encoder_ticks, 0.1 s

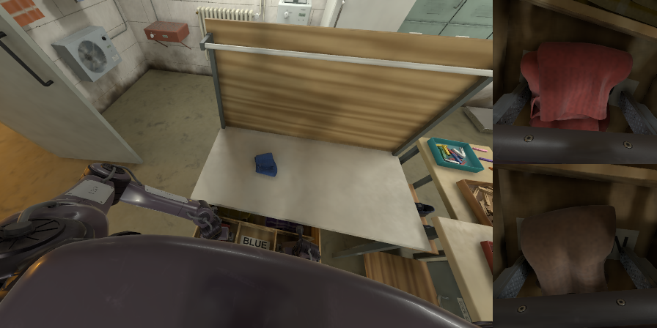R joints -34 -6 -6 97 18 -62 -24, 227 -175 678, 0 1 -100, 18 -98 -1, 110. L joints 45 40 -115 94 -34 -37 142, 239 176 678, 0 0 -100, 17 -98 0, 110. Torso joints 826. Base. Head 12 56. Camera 122 15 1525, 55 11 -83, 20 -98 0
1658,1979,1975,3148,2249,1345,1774,110,2558,2509,744,3122,1664,1631,3668,110,826,0,0,2048,2179,2685

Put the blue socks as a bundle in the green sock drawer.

1654,1981,1972,3155,2253,1341,1774,110,2560,2514,746,3131,1659,1627,3670,110,826,0,0,2048,2179,2685
